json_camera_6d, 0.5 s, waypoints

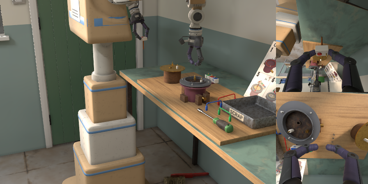R 272 -130 1628, 2 94 35, -37 -31 87, 18, tips 0 -18 130, 0 17 131. L 30 -332 2027, 30 95 -7, 80 -21 56, 31, tips 0 24 146, 0 -23 146. Base. Camera 591, -1 -94 -34
{"right": {"position": [0.272, -0.130, 1.628], "rotation": [-0.928, 0.144, -0.343, -0.372, -0.315, 0.873], "gripper": 0.018, "thumb": [0.000, -0.018, 0.130], "index": [0.000, 0.017, 0.131]}, "left": {"position": [0.030, -0.332, 2.027], "rotation": [-0.517, 0.223, 0.826, 0.801, -0.213, 0.559], "gripper": 0.031, "thumb": [0.000, 0.024, 0.146], "index": [0.000, -0.023, 0.146]}, "base": [0.000, 0.000, 0.000]}

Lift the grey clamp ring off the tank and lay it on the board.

{"right": {"position": [0.272, -0.129, 1.623], "rotation": [-0.925, 0.141, -0.353, -0.380, -0.308, 0.872], "gripper": 0.018, "thumb": [0.000, -0.018, 0.131], "index": [0.000, 0.018, 0.132]}, "left": {"position": [0.030, -0.332, 2.029], "rotation": [-0.518, 0.222, 0.826, 0.801, -0.214, 0.559], "gripper": 0.016, "thumb": [0.000, 0.013, 0.142], "index": [0.000, -0.007, 0.141]}, "base": [0.000, 0.001, 0.000]}
